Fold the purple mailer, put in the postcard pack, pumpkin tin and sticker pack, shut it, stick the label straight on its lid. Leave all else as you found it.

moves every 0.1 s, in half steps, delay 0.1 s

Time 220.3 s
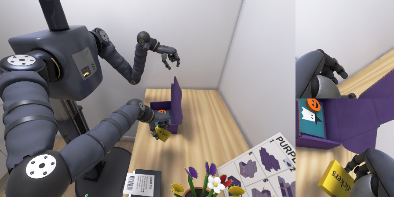C535 R510629361524595481564500577033t516513624i515578625m506545563r490543556l478542551e449566281 L533580439534594496407535511019t515477625i515430625m506457574r490460566l478461560e471614474

R495498502 L495498502 B464499539
R488494508t499513498 L486494508 B455498549
R486492508 B455498548
B465499537
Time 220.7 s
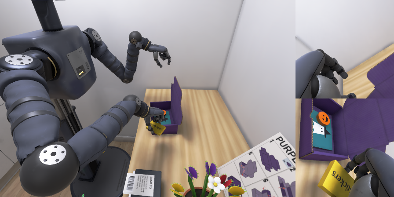C535 R502630374525595483556500583033t515513624i515578625m506545563r490543556l478542551e448566289 L518581454534594500406534502019t515477625i515430625m506457574r490460566l478461560e452614482

B481500519
R514508492 L517506490
R512508492 L517506490
hold
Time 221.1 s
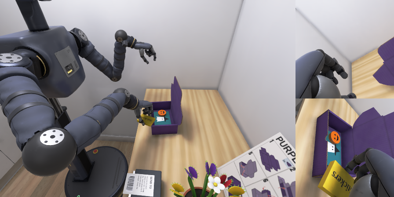C535 R493629383527595485550500587033t514513624i515577625m506545563r490543556l478542551e447566294 L503580464535594502406535496019t515477625i515430625m506457574r490460566l478461560e436614488

hold
hold
hold
hold
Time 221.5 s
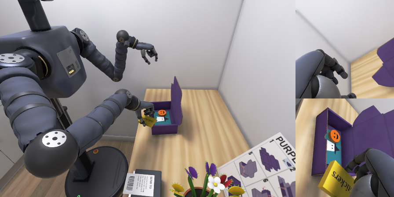C535 R493629383527595485550500586033t514513624i515577625m506545563r490543556l478542551e447566294 L504580464535594502406535496019t515477625i515430625m506457574r490460566l478461560e437614487

hold
hold
R498498501
R506502508500496500500t502514499
